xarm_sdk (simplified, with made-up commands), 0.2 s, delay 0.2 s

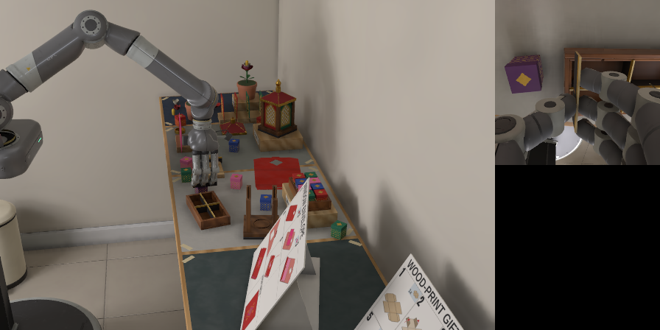R 681 80 90, -3 -14 -99, 30 -95 12, 0, tips 0 -12 175, 30 9 177, 0 8 178, -30 9 177. Base. Camera 775 -1816 1087, 3 89 -45, 100 -3 0
arm.set_servo_cartesian([681.4, 80.5, 90.1, 173.0, 4.0, 17.2])
arm.set_gripper_position(0)
arm.move_thumb(0.0, -12.0, 174.9)
arm.move_index(30.3, 8.7, 177.3)
arm.move_middle(0.0, 8.5, 177.8)
arm.move_ring(-30.3, 8.7, 177.4)
base.move(0.0, 0.0, 0.0)

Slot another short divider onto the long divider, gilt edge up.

arm.set_servo_cartesian([677.8, 41.7, 80.3, 172.2, 4.6, 18.4])
arm.move_thumb(0.0, -3.3, 170.6)
arm.move_index(30.3, 3.9, 175.5)
arm.move_middle(0.0, 2.6, 175.7)
arm.move_ring(-30.3, 4.4, 175.1)
